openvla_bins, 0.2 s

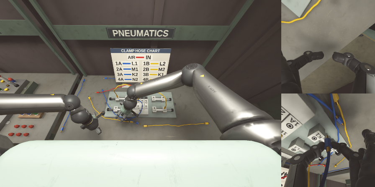R -124 141 745, -28 39 88, -50 72 -48, 8, tips 0 -14 144, 23 78 145, 0 11 145, -23 78 145. L -298 234 656, -1 54 84, 63 66 -42, 16, tips 0 18 129, 23 -103 129, 0 -16 130, -23 -102 129. Base. Head 0 57. Camera 817, 0 -54 -84

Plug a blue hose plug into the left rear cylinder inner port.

129 103 144 128 128 128 0 128 128 128 128 128 128 128 128 128 128 128 128 127 128 128 128 128 128 32 128 128 128 128 128 128 128 128 128 128 128 128 128 128 128 128 128
